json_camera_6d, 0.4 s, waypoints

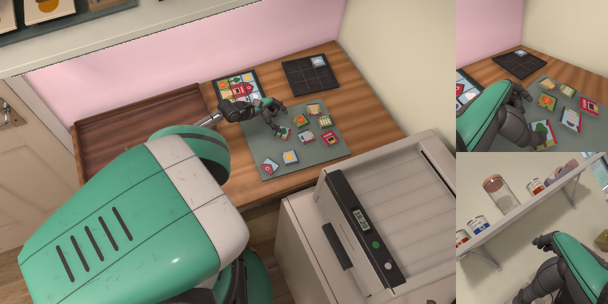R 416 299 623, 58 -65 49, 79 30 -53, 96, tips 15 -12 123, 21 106 124, 4 106 125, -13 107 122, -28 104 102. L 187 -112 1254, 71 55 45, -36 83 -43, 41, tips 15 -8 125, 15 -85 126, 6 -43 74, -10 -40 66, -21 -39 59. Base. Camera 1096, -7 -49 -87
{"right": {"position": [0.416, 0.299, 0.623], "rotation": [-0.202, -0.696, -0.689, 0.790, 0.300, -0.534], "gripper": 0.096, "thumb": [0.015, -0.012, 0.123], "index": [0.021, 0.106, 0.124], "middle": [0.004, 0.106, 0.125], "ring": [-0.013, 0.107, 0.122], "little": [-0.028, 0.104, 0.102]}, "left": {"position": [0.187, -0.112, 1.254], "rotation": [0.609, -0.142, -0.780, -0.361, 0.826, -0.432], "gripper": 0.041, "thumb": [0.015, -0.008, 0.125], "index": [0.015, -0.085, 0.126], "middle": [0.006, -0.043, 0.074], "ring": [-0.010, -0.040, 0.066], "little": [-0.021, -0.039, 0.059]}, "base": [0.000, 0.000, 0.000]}

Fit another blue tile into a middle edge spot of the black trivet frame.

{"right": {"position": [0.416, 0.298, 0.623], "rotation": [-0.202, -0.696, -0.689, 0.790, 0.300, -0.534], "gripper": 0.096, "thumb": [0.015, -0.012, 0.123], "index": [0.021, 0.106, 0.124], "middle": [0.004, 0.106, 0.125], "ring": [-0.013, 0.107, 0.122], "little": [-0.028, 0.104, 0.102]}, "left": {"position": [0.175, -0.088, 1.248], "rotation": [0.589, -0.118, -0.799, -0.408, 0.810, -0.420], "gripper": 0.042, "thumb": [0.015, -0.008, 0.125], "index": [0.015, -0.085, 0.126], "middle": [0.006, -0.044, 0.073], "ring": [-0.010, -0.041, 0.066], "little": [-0.021, -0.039, 0.059]}, "base": [0.000, 0.000, 0.000]}
